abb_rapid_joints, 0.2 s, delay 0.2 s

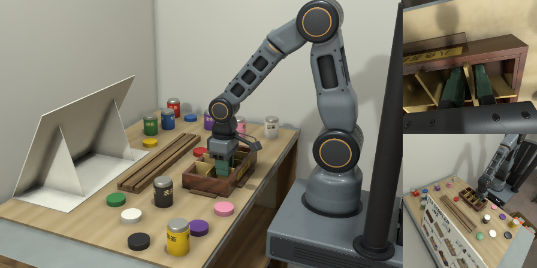R joints -1 7 136 0 38 1, 365 6 859, -2 0 -100, 0 100 0, 20. Torso joints 422. Base. Camera -63 1099 1444, 39 -84 -38, -91 -41 0
MoveAbsJ [-1.2,7.0,135.6,-0.1,38.4,1.2], vmax, fine, tool0;
g_MoveTo 20.2;
Set_torso [421.5];
Set_base [0.0,0.0,0.0];

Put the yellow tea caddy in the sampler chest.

MoveAbsJ [-1.2,4.9,135.1,-0.1,40.8,1.2], vmax, fine, tool0;
g_MoveTo 60.1;
Set_base [0.1,0.0,0.0];
